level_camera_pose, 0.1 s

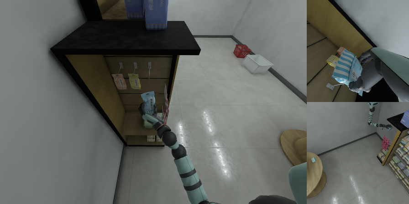R -29 531 386, 0 -13 99, -100 0 0, 56, tips 15 11 125, 24 81 126, 5 82 126, -13 75 122, -34 75 110. Base. Head -90 52. Camera 917, 0 79 62, 100 0 0
R493633347500487599400500500056t500500500i500500500m500500500r500500500l500500500 B500500500 E500500

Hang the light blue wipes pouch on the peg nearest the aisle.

R492634350503492600400498503041t500505500i500497500m500497499l500501500
